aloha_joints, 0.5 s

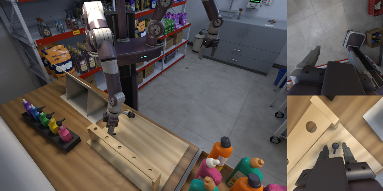R joints -1 38 69 51 -34 30 127, 430 -242 64, -4 -28 -96, -100 10 1, 46. L joints 60 17 22 106 0 35 -60, 239 500 295, 0 0 -100, 0 -100 0, 94. Torso joints 903. Base. Camera 1009 -269 762, -72 29 -64, 37 93 1
[1.050, 0.294, 0.390, 1.844, 0.000, 0.616, -1.050, 1.00, -0.021, 0.659, 1.198, 0.882, -0.589, 0.521, 2.218, 0.49, 0.903, 0.000, 0.000, 0.000]

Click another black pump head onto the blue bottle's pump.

[1.050, 0.294, 0.390, 1.844, 0.000, 0.616, -1.050, 1.00, -0.017, 0.663, 1.198, 0.879, -0.591, 0.518, 2.216, 0.49, 0.903, 0.000, 0.000, 0.000]
